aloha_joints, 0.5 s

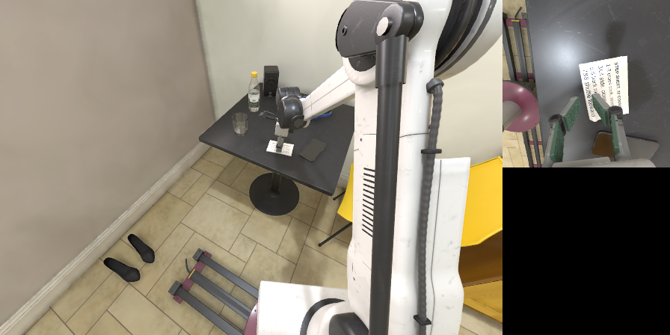R joints -11 41 136 0 90 -68, 694 130 779, 0 0 -100, 98 -20 0, 22. Torso joints 213. Base. Head 5 50. Camera 57 207 1385, 64 6 -77, 9 -100 0
[-0.193, 0.713, 2.379, 0.000, 1.573, -1.178, 0.18, 0.213, 0.000, 0.000, 0.000, 0.087, 0.872]

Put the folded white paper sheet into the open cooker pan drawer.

[-0.192, 0.757, 2.429, 0.000, 1.573, -1.189, 0.18, 0.213, 0.000, 0.000, 0.000, 0.087, 0.872]
